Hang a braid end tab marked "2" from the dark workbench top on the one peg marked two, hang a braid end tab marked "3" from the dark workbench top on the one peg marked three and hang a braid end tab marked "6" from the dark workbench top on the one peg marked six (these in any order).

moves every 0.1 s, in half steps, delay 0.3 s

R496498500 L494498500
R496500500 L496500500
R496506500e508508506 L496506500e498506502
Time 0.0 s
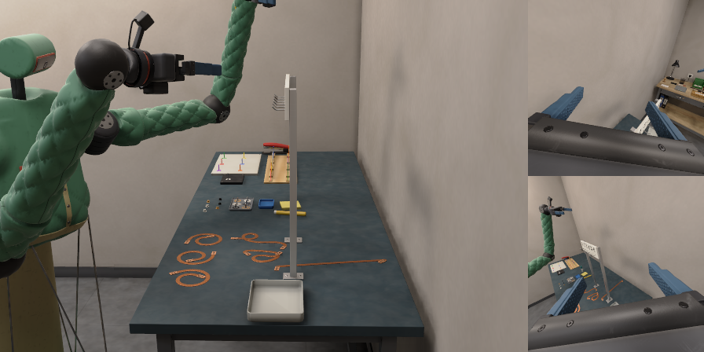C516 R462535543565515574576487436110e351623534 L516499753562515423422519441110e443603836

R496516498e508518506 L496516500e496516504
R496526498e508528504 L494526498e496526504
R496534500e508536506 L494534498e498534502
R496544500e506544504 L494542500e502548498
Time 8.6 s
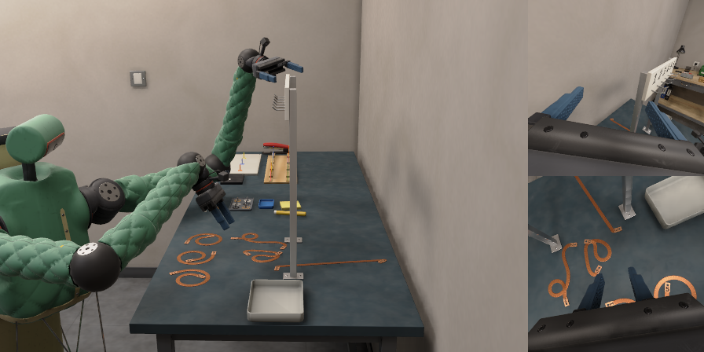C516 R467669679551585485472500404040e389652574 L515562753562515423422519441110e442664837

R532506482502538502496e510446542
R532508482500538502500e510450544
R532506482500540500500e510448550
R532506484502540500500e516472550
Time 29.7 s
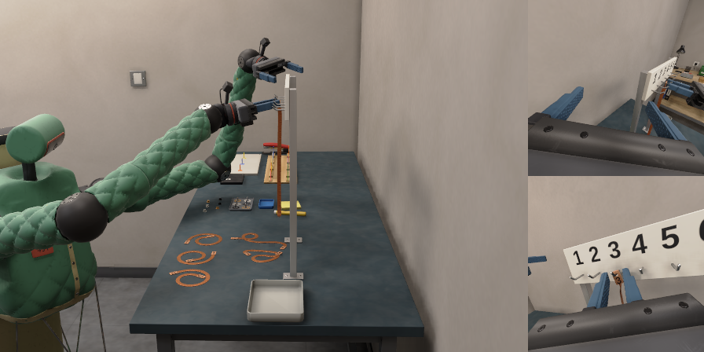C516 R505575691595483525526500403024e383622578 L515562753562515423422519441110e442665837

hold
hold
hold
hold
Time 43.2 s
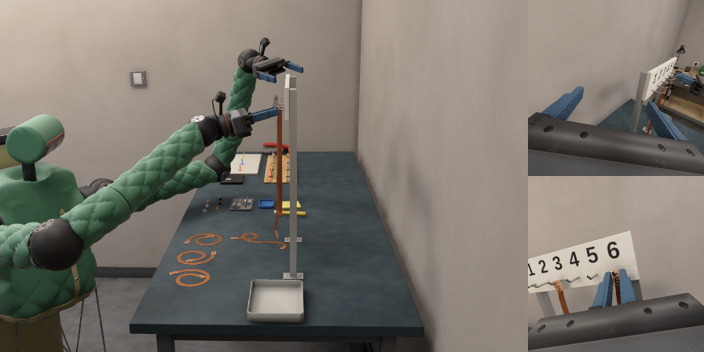C516 R504575657596477513514500401013e374631559 L515562753562515423422519441110e442665837

hold
hold
hold
hold
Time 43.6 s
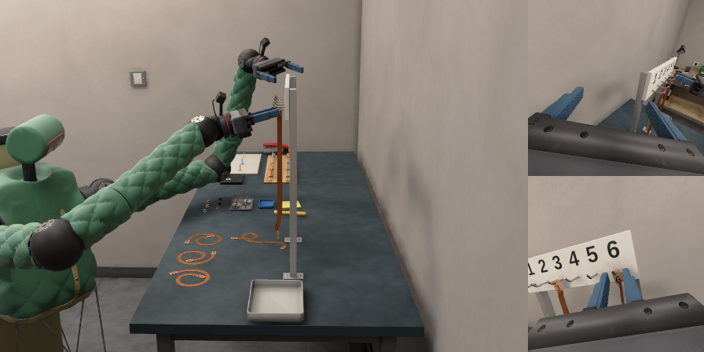C516 R504575657596477513514500401024e374631559 L516562753562515423422519441110e442665837

hold
hold
hold
hold
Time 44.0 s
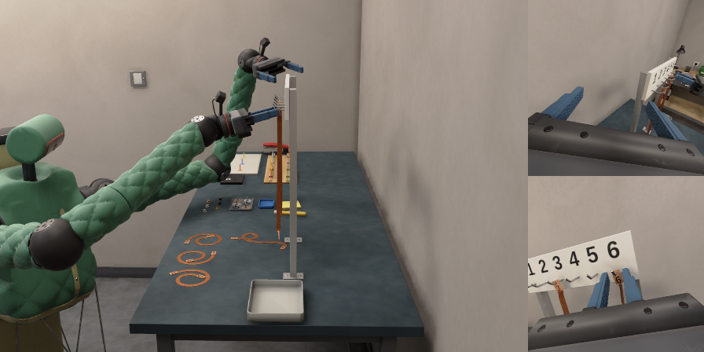C516 R504575657596477513514500401024e374631559 L515562753562515423422519441110e442665837

hold
hold
hold
hold
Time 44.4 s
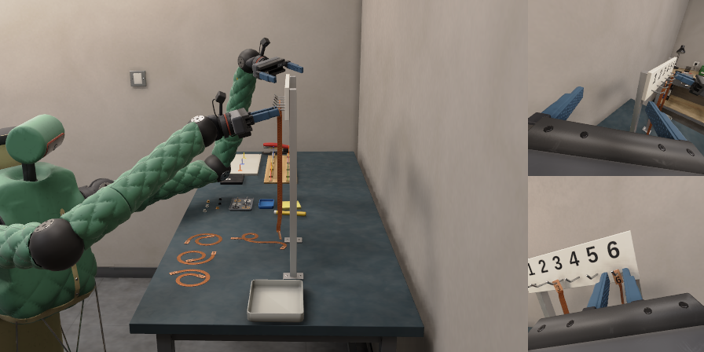C516 R504575657596477513514500401024e374631559 L515562753562515423422519441110e442665837

hold
hold
hold
hold
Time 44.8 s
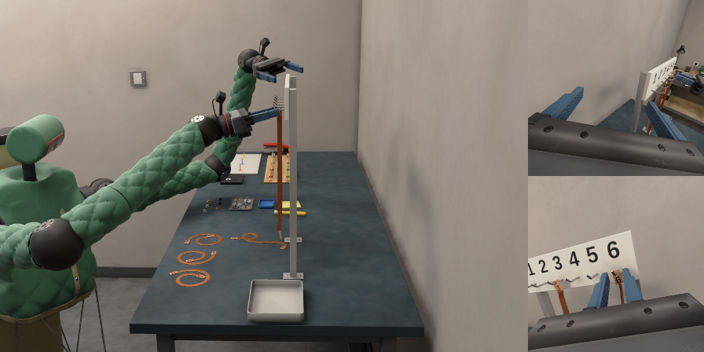C516 R504575657596477513514500401024e374631559 L515562753562515423422519441110e442665837

hold
hold
hold
hold
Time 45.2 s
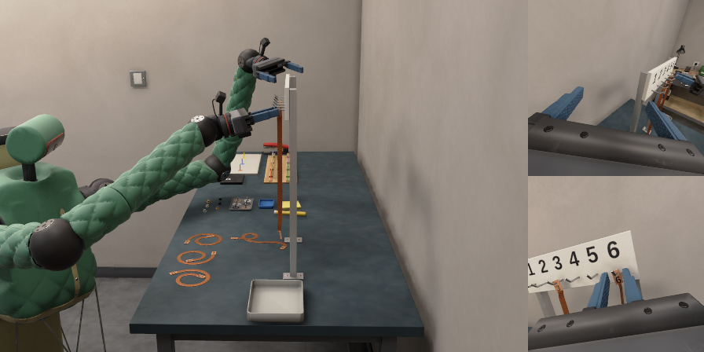C516 R504575657596477513514500401024e374631559 L515562753562515423422519441110e442665837

R494496500
R478498498500500504500
R458498494500500508503
R436498490498498514500
R420502484498498518508e448458464
